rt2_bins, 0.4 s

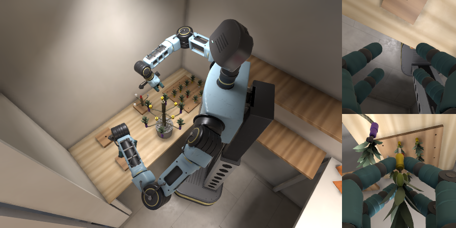R 415 -188 312, -27 -34 -90, 77 -64 1, 4, tips 19 -9 130, 19 11 130, -19 3 128, -19 -7 128. L 431 245 244, 0 0 -100, 0 -100 0, 39, tips 19 28 131, 19 -28 131, -19 -28 131, -19 28 131. Base. Camera 101 551 1201, 17 -53 -83, -95 -31 1

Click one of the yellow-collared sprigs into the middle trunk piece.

0 124 196 151 129 128 121 255 128 128 128 128 128 128 128 128 128 128 128 128 128 128 128 128 128 128 166 128 128 128 128 128 128 128 128 128 128 128 128 128 128 128
